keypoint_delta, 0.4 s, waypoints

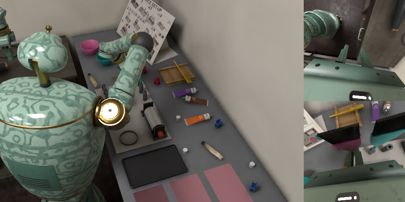R -74 1050 1291, 63 74 22, 33 0 -94, 7. L -647 897 1205, 0 100 0, -31 0 95, 36. Base. Camera 1160, 0 70 71, 100 0 0

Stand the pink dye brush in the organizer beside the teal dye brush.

R500502501493499519507499479 L500500500 B500500500
